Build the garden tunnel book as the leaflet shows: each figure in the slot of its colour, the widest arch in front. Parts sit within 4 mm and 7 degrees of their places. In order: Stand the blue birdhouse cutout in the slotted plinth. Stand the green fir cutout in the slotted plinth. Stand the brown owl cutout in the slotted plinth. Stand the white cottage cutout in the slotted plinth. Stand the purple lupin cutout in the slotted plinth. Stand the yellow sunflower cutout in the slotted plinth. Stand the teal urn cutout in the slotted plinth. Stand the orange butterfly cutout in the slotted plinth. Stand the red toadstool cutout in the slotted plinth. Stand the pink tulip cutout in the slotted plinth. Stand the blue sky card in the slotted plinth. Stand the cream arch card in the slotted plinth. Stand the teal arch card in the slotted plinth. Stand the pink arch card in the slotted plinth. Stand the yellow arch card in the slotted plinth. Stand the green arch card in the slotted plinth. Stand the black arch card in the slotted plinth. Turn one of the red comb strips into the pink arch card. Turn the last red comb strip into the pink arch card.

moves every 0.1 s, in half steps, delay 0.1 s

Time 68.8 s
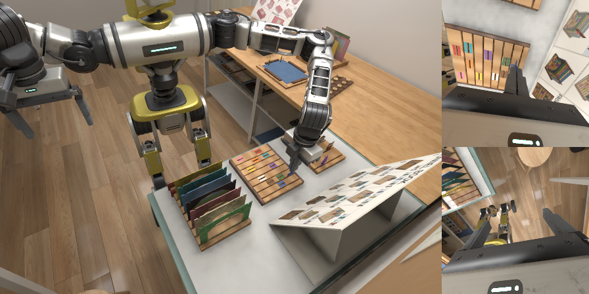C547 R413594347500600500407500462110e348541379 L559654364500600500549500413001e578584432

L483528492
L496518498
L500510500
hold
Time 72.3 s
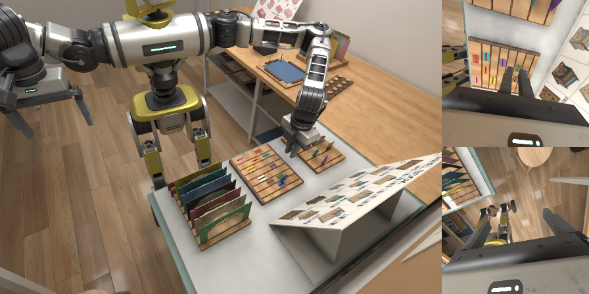C547 R413594347500600500407500462110e348541379 L564647383500600500549500413014e582581452

L531502597
L531500597
L533500597
L533502597
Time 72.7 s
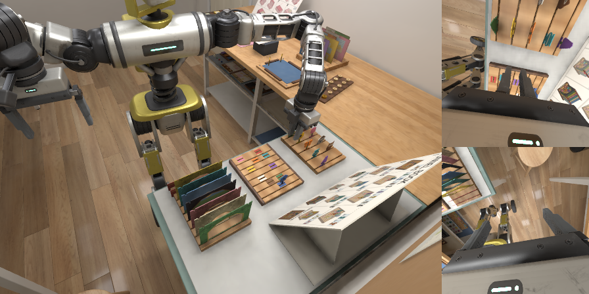C547 R413594347500600500407500462110e348541379 L571648404500600499549500413018e578579474

L530506591
L525510578
L516516553
L509518525
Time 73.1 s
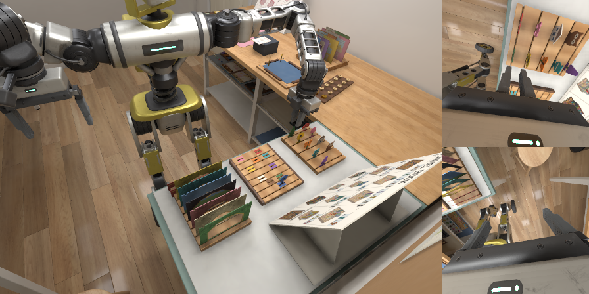C547 R413594347500600500407500462110e348541379 L576650420500600499549500413018e572577490

L503514508
L500508502
hold
hold
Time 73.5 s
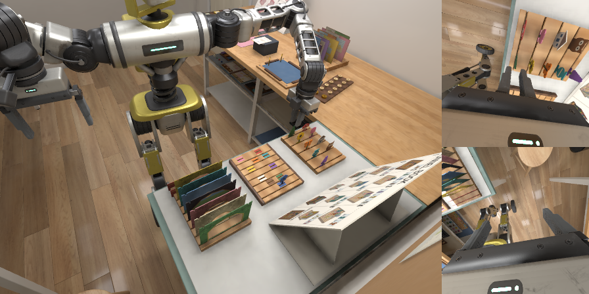C547 R413594347500600500407500462110e348541379 L576652421500600500549500413018e571577490

hold
L502510500
L502522500
L500536500
L500544500
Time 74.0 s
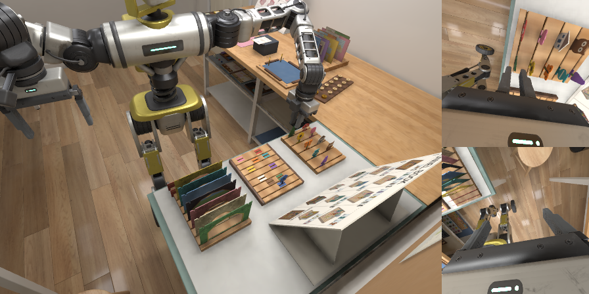C547 R413594347500600500407500462110e348541379 L576656421500600500549500413018e572577489

L500538500
L500526500
L500512500
hold
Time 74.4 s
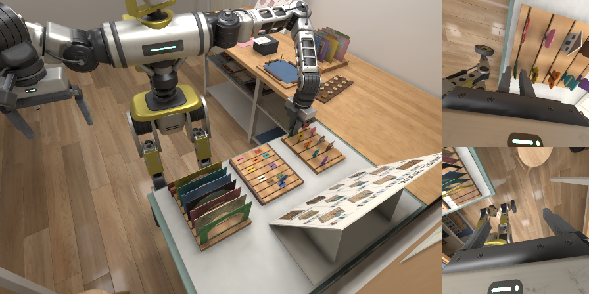C547 R413594347500600500407500462110e348541379 L576662421500600500549500413018e573578487

hold
L500500500500498500482
hold
L500500500500500500500
hold
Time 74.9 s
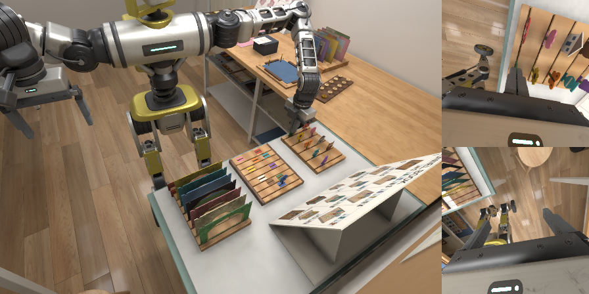C547 R413594347500600500407500462110e348541379 L576662421500600500550500413001e573578487

L500498500
L500486500
L500470500e495502513
L497454494e495502513
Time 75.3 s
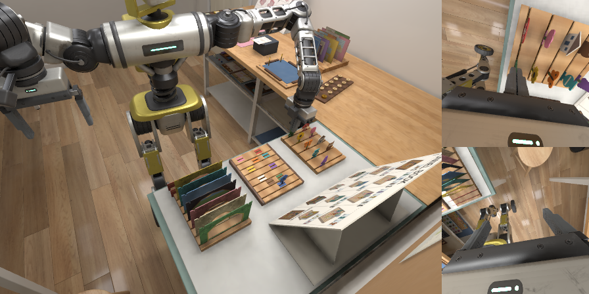C547 R413594347500600500407500462110e348541379 L577659421500600500550500413001e573578488

L492448481e502502502
L482460452e516504466
L471478425
L465492407
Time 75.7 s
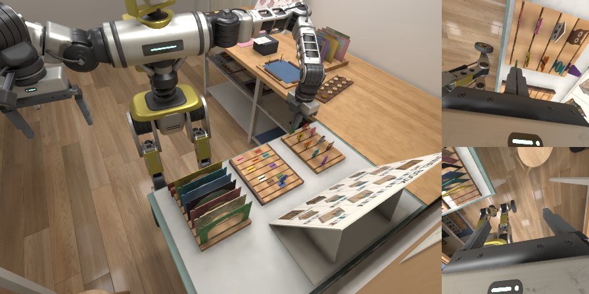C547 R413594347500600500407500462110e348541379 L574651414500600500550500413001e574578486

L463500404
L463502402
L463502402
L463502402e510500392
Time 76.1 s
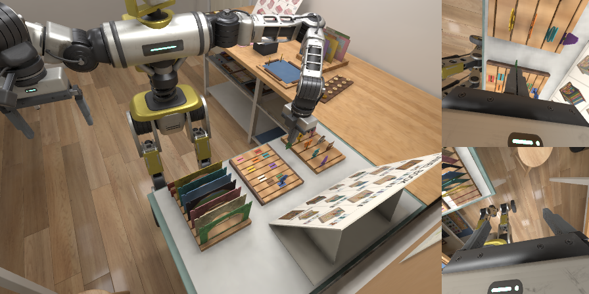C547 R413594347500600500407500462110e348541379 L566651393500600500550500413001e581581465

L463504404e500500395
L468510413
L472522429
L485528455
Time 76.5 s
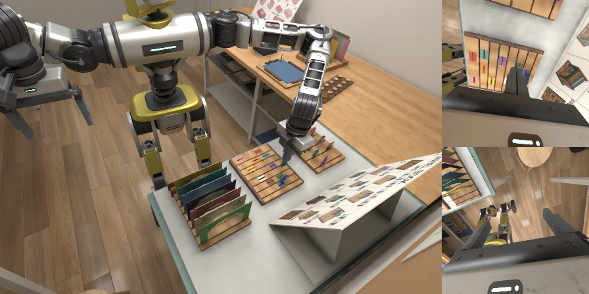C547 R413594347500600500407500462110e348541379 L558653372500600500550500413001e580582439

L494528483
L500520498
L500508500
L500502500
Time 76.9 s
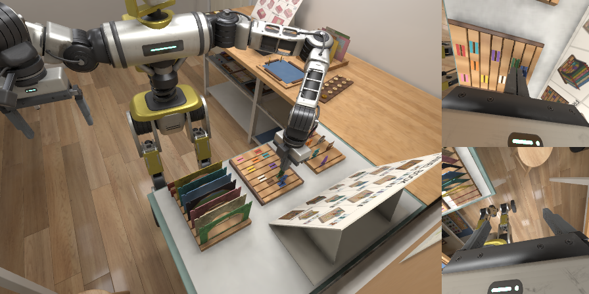C547 R413594347500600500407500462110e348541379 L557657370500600500550500413001e579584436

L500502500
hold
L500500500
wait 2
L500500500
L500504500
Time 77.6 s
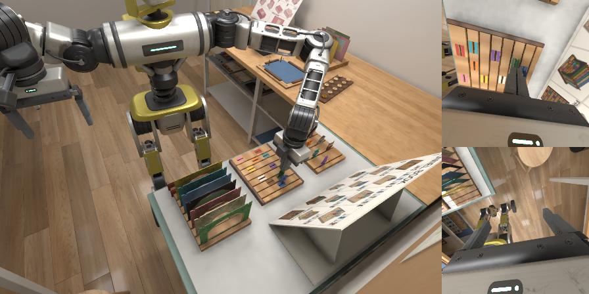C547 R413594347500600500407500462110e348541379 L557658370500600500550500413001e579584436

L502506502
L500508502
L500510500
L500510500
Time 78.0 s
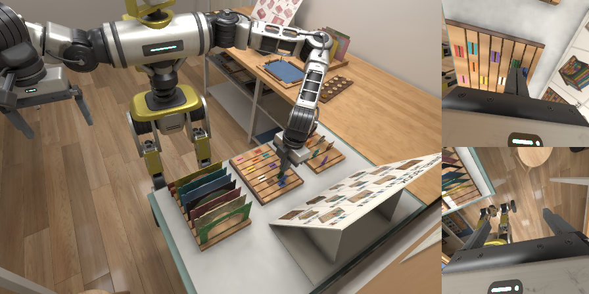C547 R413594347500600500407500462110e348541379 L557659370500600500550500413001e579585436

L500508500
L500508500
L500510500
L500510500
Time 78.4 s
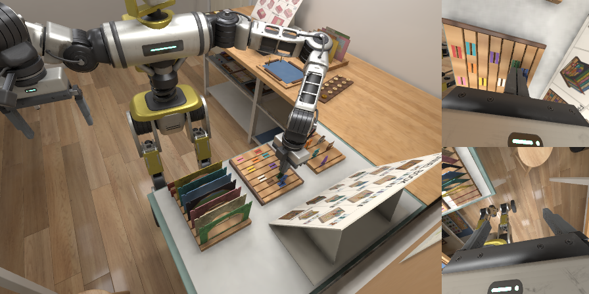C547 R413594347500600500407500462110e348541379 L557661370500600500550500413001e579586436

L500506500
hold
hold
L500500500500500500513
hold
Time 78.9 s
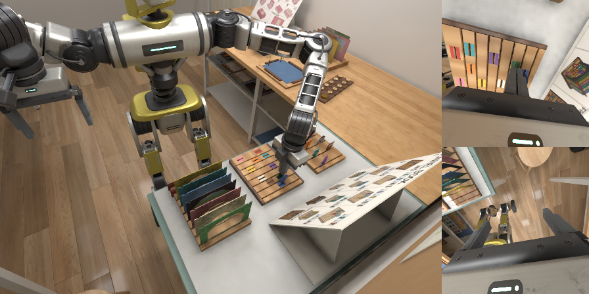C547 R413594347500600500407500462110e348541379 L557662370500600500550500413001e579586436

hold
hold
L500498500
L500484500
L500466500
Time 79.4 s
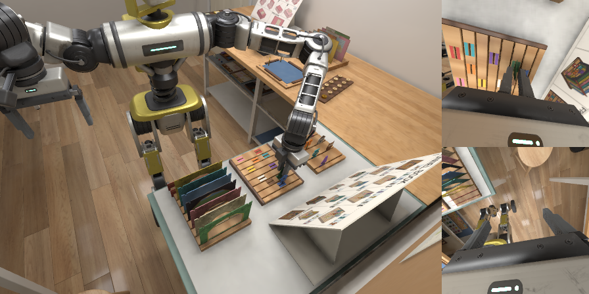C547 R413594347500600500407500462110e348541379 L557662370500600500550500413013e579586436

L500448500
L504438504
L524448513
L546466529
